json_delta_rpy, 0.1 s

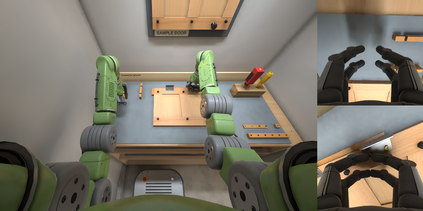R 663 -248 47, 0 0 -100, -37 -93 0, 3, tips 19 -9 131, 18 9 131, -18 6 130, -18 -6 130. L 535 219 103, 0 0 -100, 100 0 0, 22, tips 19 19 146, 18 -19 147, -18 -20 147, -18 20 146. Base. Head 0 56. Camera 106 0 681, 56 0 -83, 0 -100 0

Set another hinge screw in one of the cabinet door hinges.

{"right": {"position": {"x": 0.3, "y": -0.4, "z": -1.8}, "grip": 0.00}}
